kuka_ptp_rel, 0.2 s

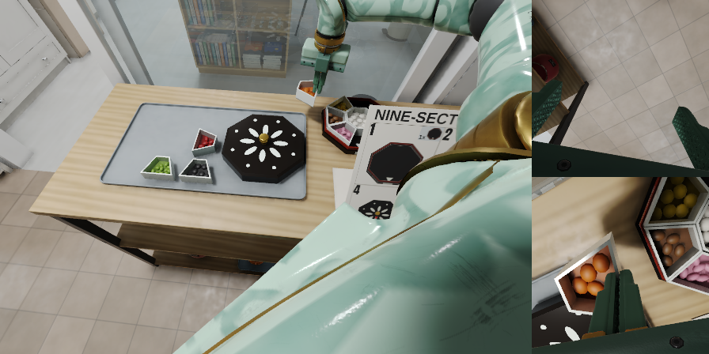R joints 102 74 -108 82 -113 89 40, 473 -526 120, 0 0 -100, -86 -52 0, 2. L joints 15 85 -20 130 108 -99 72, 342 384 121, 0 0 -100, 0 100 0, 110. Torso joints 288. Base. Camera 139 -45 549, 40 -34 -85, -65 -76 0

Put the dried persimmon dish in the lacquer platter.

R: PTP_REL {A1 0.57, A2 5.57, A3 -0.61, A4 -2.12, A5 -0.03, A6 0.39, A7 -22.51}
R: GRIP(0.0)
